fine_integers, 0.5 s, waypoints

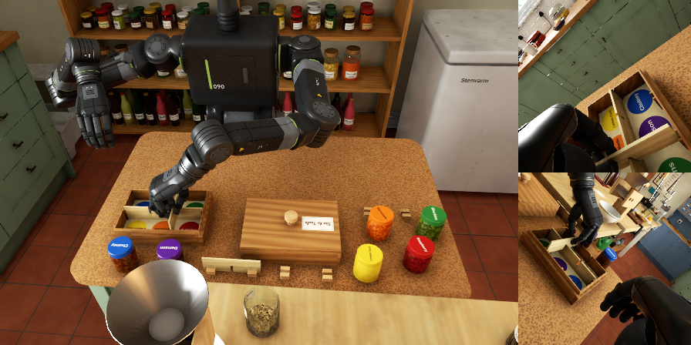R 420 -271 997, 13 6 -99, 92 38 14, 60, tips 14 9 124, 21 84 125, 4 84 125, -13 85 122, -28 87 109. L 601 -66 924, 7 -4 -100, -19 98 -5, 0, tips 17 -39 123, 23 -51 124, 4 -54 123, -10 -43 56, -22 -41 51. Base. Camera 1209 225 1590, -75 -10 -66, -11 99 -3
42022,-27133,99730,17043,25426,1797,5995,1445,935,12429,2105,8436,12539,391,8423,12529,-1286,8494,12163,-2774,8670,10925,60092,-6566,92441,-2895,30582,-684,0,1671,-3873,12306,2347,-5102,12429,359,-5370,12317,-991,-4301,5623,-2172,-4142,5075,0,0,0

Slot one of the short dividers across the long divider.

41985,-27145,99732,17039,25421,1781,6024,1452,917,12428,2102,8469,12538,396,8395,12535,-1281,8431,12164,-2762,8668,10926,60016,-6604,92180,-2885,30392,-738,0,2011,-6570,11008,2002,-3916,11839,592,-4501,11878,-1007,-4285,5598,-2108,-4059,5127,5,1,1
